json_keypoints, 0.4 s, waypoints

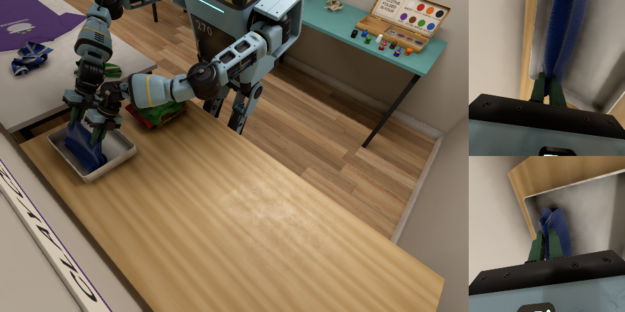R 691 -145 105, 59 0 -81, -81 -1 -59, 9. L 685 3 107, 59 -1 -80, -80 0 -59, 10. Base. Camera 832 748 844, -51 -37 -78, -68 72 10
{"right": {"points": [619.9, -144.7, 202.0, 702.8, -144.4, 114.0, 679.2, -144.7, 96.7]}, "left": {"points": [614.1, 3.8, 203.4, 673.4, 2.7, 97.9, 697.5, 2.8, 115.7]}, "base": [0.0, 0.0, 0.000]}

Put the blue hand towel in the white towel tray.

{"right": {"points": [601.3, -145.7, 176.9, 678.3, -145.3, 84.1, 657.5, -145.5, 70.2]}, "left": {"points": [595.0, 3.4, 177.8, 651.3, 2.0, 71.1, 672.5, 2.1, 85.3]}, "base": [0.0, 0.1, 0.000]}
